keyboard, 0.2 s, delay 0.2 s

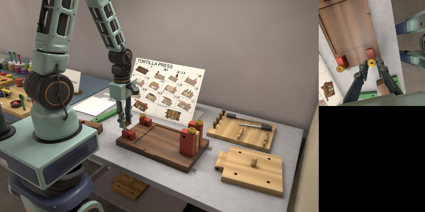R -143 543 924, 0 100 1, -53 1 -85, 27. Base. Camera 1500, 0 45 89, 100 0 0

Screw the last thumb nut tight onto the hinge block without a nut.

> f4 x27
